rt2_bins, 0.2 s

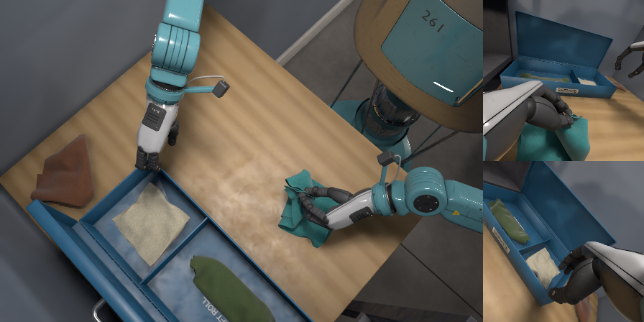R 605 -258 1022, 8 2 -100, 96 25 8, 41, tips 15 19 125, 21 74 125, 4 75 126. L 455 -1 955, 6 -79 -61, -99 -15 9, 0, tips 16 -40 125, 22 -55 126, 4 -54 126. Base. Camera 682 18 1773, -22 -20 -96, -69 72 1

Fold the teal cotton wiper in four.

0 128 128 128 128 128 128 147 128 128 128 128 128 128 128 128 128 126 136 124 115 126 129 255 128 128 128 128 128 128 128 128 128 128 128 128
